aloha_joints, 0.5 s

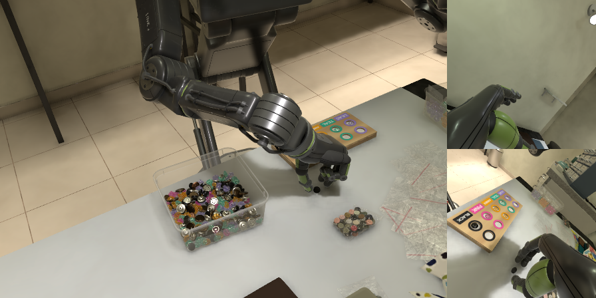R joints 53 10 -40 63 72 -90 -71, 521 -33 28, 1 -1 -100, -24 97 -1, 21, tips 15 28 124, 23 65 125, 7 65 125, -10 40 66, -21 39 60. L joints 38 39 -16 120 46 -44 89, 544 133 390, 38 -92 -11, -91 -35 -22, 96, tips 15 12 123, 21 -106 124, 4 -106 125, -13 -107 122, -28 -104 102. Torso joints 342. Camera 1066 -311 602, -77 15 -62, 26 96 -9
[0.670, 0.674, -0.274, 2.093, 0.808, -0.772, 1.549, 1.00, 0.015, 0.012, 0.123, 0.021, -0.106, 0.124, 0.004, -0.106, 0.125, -0.013, -0.107, 0.122, -0.028, -0.104, 0.102, 0.918, 0.175, -0.695, 1.092, 1.259, -1.576, -1.237, 0.22, 0.015, 0.028, 0.124, 0.023, 0.065, 0.125, 0.007, 0.065, 0.125, -0.010, 0.040, 0.066, -0.021, 0.039, 0.060, 0.342]

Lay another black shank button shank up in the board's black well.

[0.670, 0.674, -0.274, 2.093, 0.808, -0.772, 1.549, 1.00, 0.015, 0.012, 0.123, 0.021, -0.106, 0.124, 0.004, -0.106, 0.125, -0.013, -0.107, 0.122, -0.028, -0.104, 0.102, 0.948, 0.194, -0.677, 1.123, 1.279, -1.623, -1.206, 0.23, 0.014, 0.027, 0.124, 0.023, 0.064, 0.125, 0.007, 0.065, 0.125, -0.010, 0.040, 0.066, -0.021, 0.039, 0.060, 0.342]
